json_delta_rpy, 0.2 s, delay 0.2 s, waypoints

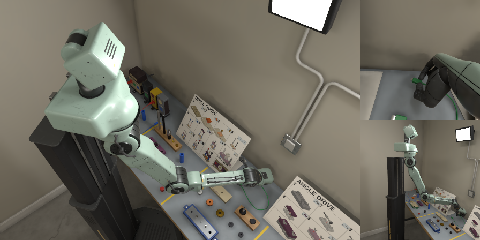R 628 316 42, -11 23 -97, 90 44 1, 2, tips 22 40 128, 25 68 131, 9 54 75, -14 51 67. Base. Camera 382 -455 1379, -15 62 -77, 97 23 0

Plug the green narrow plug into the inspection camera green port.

{"arm": {"position": {"x": -5.0, "y": -21.8, "z": 80.0}, "rotation": {"roll": 3.2, "pitch": -0.8, "yaw": -3.9}, "grip": 0.00, "thumb": {"thumb_x": 2.8, "thumb_y": 18.0, "thumb_z": -9.0}, "index": {"index_x": 3.6, "index_y": -18.0, "index_z": -10.9}, "middle": {"middle_x": 0.0, "middle_y": -0.1, "middle_z": -0.3}, "ring": {"ring_x": 0.0, "ring_y": 1.1, "ring_z": -0.1}}, "base": {"forward": 0.4, "left": 0.0, "turn_left": 0.0}}
